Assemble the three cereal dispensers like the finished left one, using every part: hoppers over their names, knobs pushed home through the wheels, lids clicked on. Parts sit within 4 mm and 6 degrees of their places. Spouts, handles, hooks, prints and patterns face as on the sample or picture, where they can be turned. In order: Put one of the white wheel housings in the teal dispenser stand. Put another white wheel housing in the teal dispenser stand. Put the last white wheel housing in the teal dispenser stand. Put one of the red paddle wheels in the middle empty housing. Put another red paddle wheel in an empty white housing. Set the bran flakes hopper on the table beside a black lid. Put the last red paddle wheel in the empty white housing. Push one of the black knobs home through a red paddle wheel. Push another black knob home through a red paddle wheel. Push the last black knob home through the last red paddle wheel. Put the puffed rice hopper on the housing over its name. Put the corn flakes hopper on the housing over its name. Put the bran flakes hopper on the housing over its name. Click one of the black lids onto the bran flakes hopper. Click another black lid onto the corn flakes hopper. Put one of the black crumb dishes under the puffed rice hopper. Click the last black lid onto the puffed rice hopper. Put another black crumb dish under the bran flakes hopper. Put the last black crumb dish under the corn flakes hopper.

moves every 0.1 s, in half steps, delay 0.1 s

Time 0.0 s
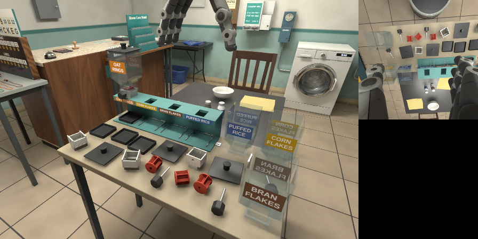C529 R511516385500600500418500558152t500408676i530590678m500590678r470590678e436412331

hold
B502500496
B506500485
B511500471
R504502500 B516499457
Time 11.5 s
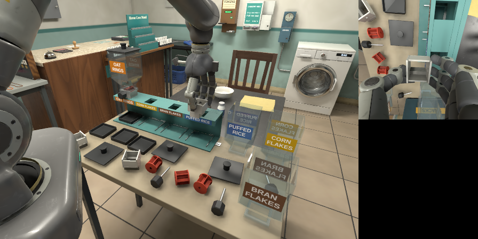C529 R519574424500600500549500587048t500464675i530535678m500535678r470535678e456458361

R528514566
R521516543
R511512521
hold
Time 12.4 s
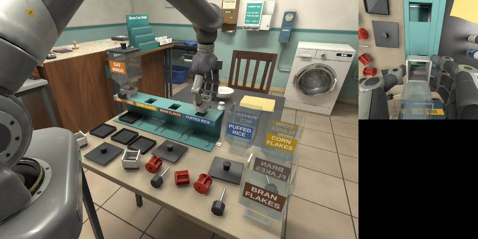C529 R524577437500600500549500587048t500464675i530535678m500535678r470535678e462469370

R499508498
R500510500500498500500
R500510500
R500510500
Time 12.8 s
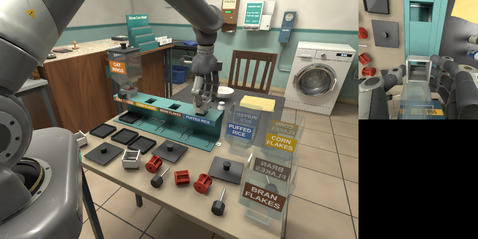C529 R524579437500600500548500588048t500464675i530535678m500535678r470535678e462470371

R501510497
R502508499
R500508500
R500510500
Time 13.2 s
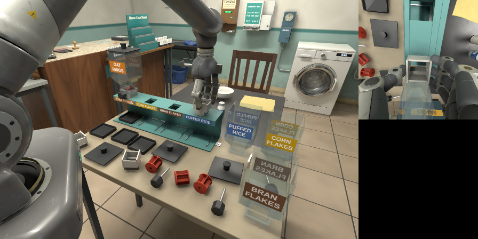C529 R524581437500600500547500588048t500464675i530535678m500535678r470535678e463471371

R500510500
R500510500
R499510498
R499510498
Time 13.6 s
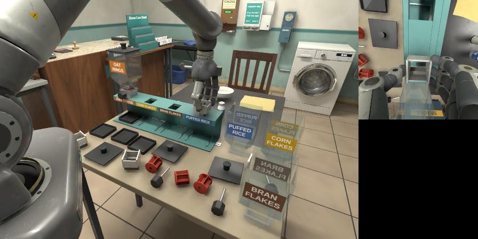C529 R524583437500600500547500588048t500464675i530535678m500535678r470535678e463471372

R500510500
R500510500
R500508500
R500504500
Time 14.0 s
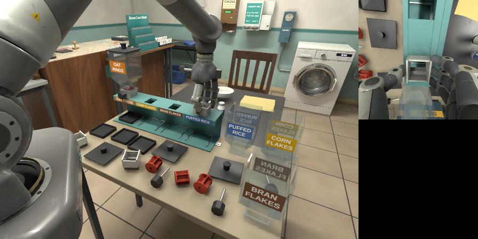C529 R524586437500600500547500588048t500464675i530535678m500535678r470535678e463472372

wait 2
Rt500508498i500496499m500495499r500496499
Rt500501500i500500501m500500501r500500501
Rt500498500i500502500m500502500r500501500
Rt500498500i500503500m500503500r500503500
Rt500497500i500504500m500504500r500504500
Rt500494500i500505500m500505500r500505500
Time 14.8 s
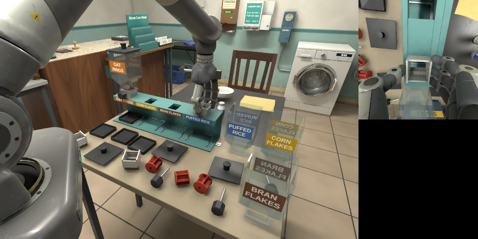C529 R524586437500600500547500588053t500461676i530538678m500538678r470538678e463472373

hold
Rt500496500i500502500
hold
hold
R500490500
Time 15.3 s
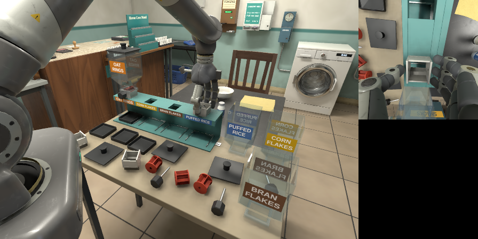C529 R524586437500600500547500588062t500456676i530542678m500542678r470542678e463473373

R500472500
R496450491500498500500t500495500i500505500m500505500r500505500
R490434476500494500500
R472440460500490500500e469448459
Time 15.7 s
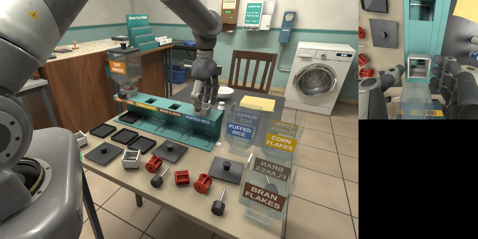C529 R524580436500600500547500588064t500455676i530542678m500543678r470543678e462469370

R446466445500486500500e458442453
R426498440498484501500e458446453
R421522443498484501500e463458459
R421536447498484501500
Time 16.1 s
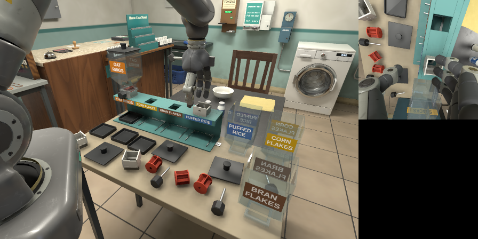C529 R513572425501600501538499593071t500452676i530546678m500546678r470546678e454457360

R420542450498484501500
R420542450498484501500
R418544450498486501500
R419544452500486500500
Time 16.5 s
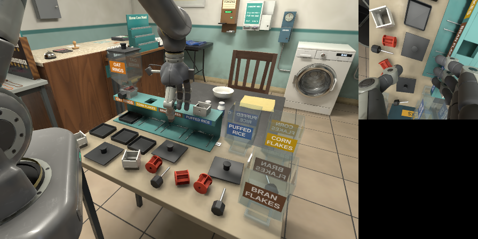C529 R495581414501600500526500597071t500452676i530546678m500546678r470546678e448450353

R420542452500484500500
R420542450499484503500
R422544451499486503500
R424544454500486500500e477496497
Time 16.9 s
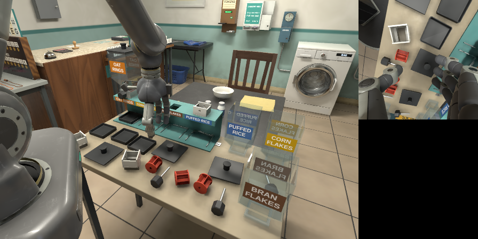C529 R477591403500600500514500599071t500452676i530546678m500546678r470546678e443447348

R426544455500486500500e475500502
R438542461500488500500
R460536474498490501500
R479524487
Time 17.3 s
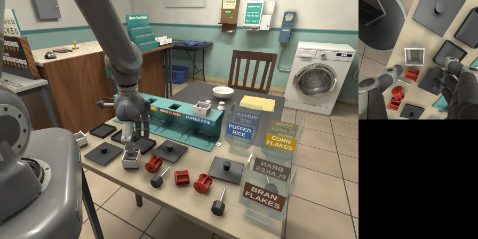C529 R461601394501600500504500600071t500452676i530546678m500546678r470546678e438447348

R494510496501498502500
R499502498
hold
hold
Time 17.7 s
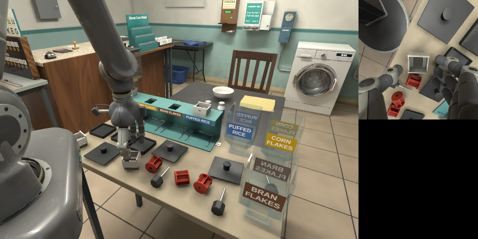C529 R458604392500600500501500600071t500452676i530546678m500546678r470546678e438448350

R500512500
R500526500
R500536500
R500538500
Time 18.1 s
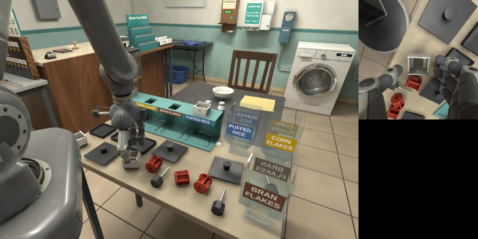C529 R458607392500600500501500600071t500452676i530546678m500546678r470546678e439449352

R500534500
R500526500
R500514500
hold
